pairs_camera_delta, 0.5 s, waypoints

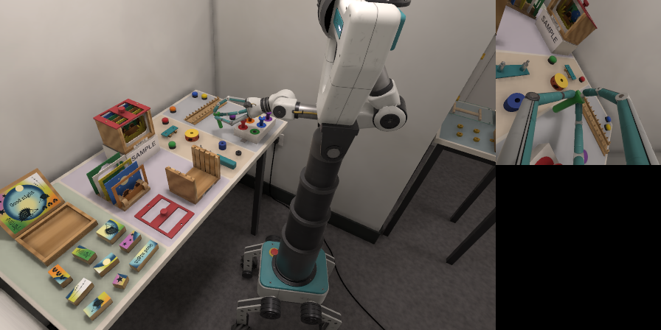R -128 -211 1227, -92 10 38, 9 -89 44, 18, tips 0 -13 198, 14 8 199, -13 9 199. Base. Camera 1595, 4 -74 -68

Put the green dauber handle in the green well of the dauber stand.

position x=+107 y=+0 z=-28 rotation rx=+7.5 ry=-2.5 rz=+13.6 grip=-14 thumb thumb_x=+0 thumb_y=+17 thumb_z=-6 index index_x=-25 index_y=-15 index_z=-11 middle middle_x=+25 middle_y=-13 middle_z=-11 | base forward=+0 left=-1 turn_left=+0.0
